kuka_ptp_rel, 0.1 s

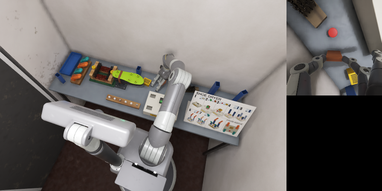R joints 3 65 23 73 -41 57 -143, 702 128 64, -4 2 -100, -89 45 4, 45, tips 0 -36 175, 30 115 165, 0 33 177, -30 115 165. Torso joints 862. Base. Camera -91 -16 1368, 41 18 -90, 38 -92 -1

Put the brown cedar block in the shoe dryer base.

PTP_REL {A1 0.28, A2 -1.88, A3 -0.03, A4 1.62, A5 0.65, A6 0.15, A7 1.76}
GRIP(30.4)
SET_index({index_x 0.0, index_y -2.6, index_z 0.9})
SET_ring({ring_x 0.0, ring_y -2.6, ring_z 0.9})
